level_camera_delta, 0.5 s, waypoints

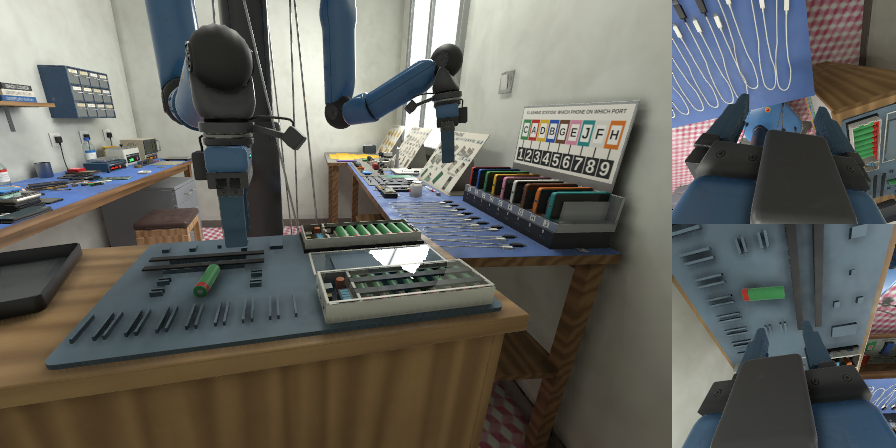R -142 159 420, 0 100 0, -20 0 98, 50. L 289 94 803, 12 99 -9, -33 -4 -94, 94. Base. Camera 1102, 0 33 94, 100 -1 0

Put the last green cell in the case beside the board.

R473507479500509500521 L500500500 B500500500
